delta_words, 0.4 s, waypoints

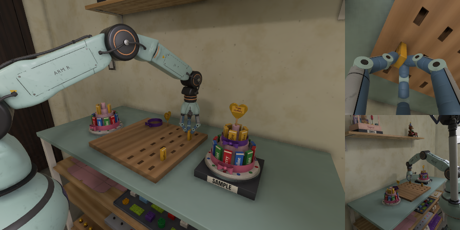R 81 362 773, 0 100 -1, -81 0 58, 7, tips 0 -16 146, 6 7 143, -6 7 143. Base. Camera 1286, 0 34 94, 100 0 0

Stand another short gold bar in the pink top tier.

R left 13 up 78 away 6 ccw 3 close 7t500517491i492487493m507489494 B500500500
